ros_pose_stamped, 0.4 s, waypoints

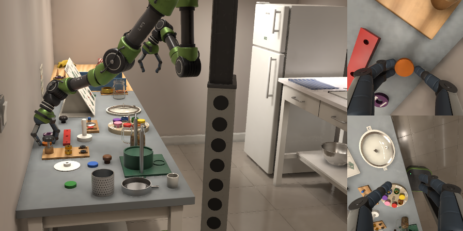R 277 -417 262, 0 0 -100, -98 -18 0, 56, tips 0 -37 145, 12 36 147, -12 36 146. L 640 135 16, -1 -2 -100, 68 74 -2, 38, tips 0 28 144, 12 -28 146, -12 -28 146. Base. Camera -129 1826 665, 12 -95 -28, -99 -13 3
right_pose: {position: {x: 0.2766, y: -0.4171, z: 0.2622}, orientation: {x: -0.767, y: 0.641, z: 0.001, w: 0.000}}
right_gripper: {position: 0.0559}
right_thumb: {thumb_x: 0.0000, thumb_y: -0.0369, thumb_z: 0.1453}
right_index: {index_x: 0.0115, index_y: 0.0361, index_z: 0.1467}
right_middle: {middle_x: -0.0115, middle_y: 0.0361, middle_z: 0.1464}
left_pose: {position: {x: 0.6398, y: 0.1350, z: 0.0164}, orientation: {x: -0.363, y: -0.932, z: 0.010, w: 0.003}}
left_gripper: {position: 0.0382}
left_thumb: {thumb_x: 0.0000, thumb_y: 0.0276, thumb_z: 0.1445}
left_index: {index_x: 0.0115, index_y: -0.0276, index_z: 0.1462}
left_middle: {middle_x: -0.0115, middle_y: -0.0278, middle_z: 0.1461}
base: {forward: 0.0000, left: 0.0000, turn_left: 0.000}

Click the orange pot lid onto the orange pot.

right_pose: {position: {x: 0.2767, y: -0.4172, z: 0.2621}, orientation: {x: -0.767, y: 0.641, z: 0.001, w: 0.000}}
right_gripper: {position: 0.0561}
right_thumb: {thumb_x: 0.0000, thumb_y: -0.0362, thumb_z: 0.1456}
right_index: {index_x: 0.0115, index_y: 0.0364, index_z: 0.1468}
right_middle: {middle_x: -0.0115, middle_y: 0.0358, middle_z: 0.1472}
left_pose: {position: {x: 0.6385, y: 0.1351, z: 0.0148}, orientation: {x: -0.363, y: -0.932, z: 0.010, w: 0.003}}
left_gripper: {position: 0.0280}
left_thumb: {thumb_x: 0.0000, thumb_y: 0.0190, thumb_z: 0.1426}
left_index: {index_x: 0.0115, index_y: -0.0209, index_z: 0.1448}
left_middle: {middle_x: -0.0115, middle_y: -0.0202, middle_z: 0.1449}
